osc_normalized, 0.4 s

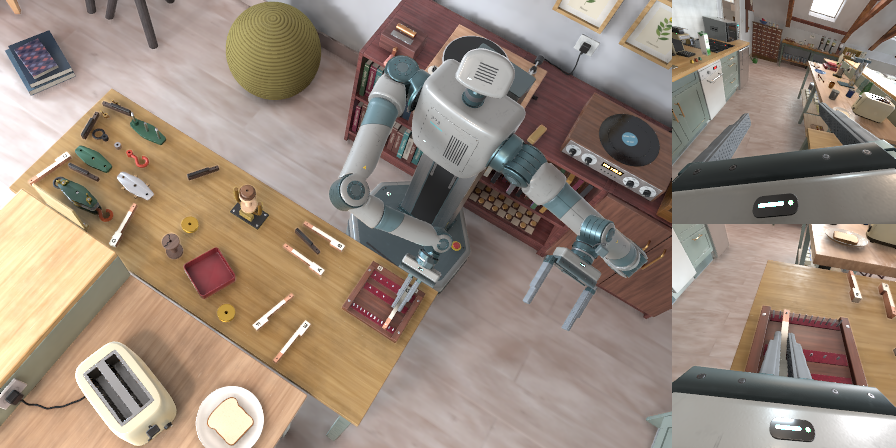R 558 204 49, 79 10 -60, 13 -99 0, 11. L 450 535 450, 94 12 -32, 23 -91 35, 128. Base. Camera 1235 297 1945, -37 -21 -91, -64 76 8

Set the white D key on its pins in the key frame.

[0.000, 0.000, 0.000, -0.006, 0.000, -0.001, 0.59, 0.000, 0.000, 0.000, 0.000, 0.000, 0.000, -1.00, 0.000, 0.000, 0.000]
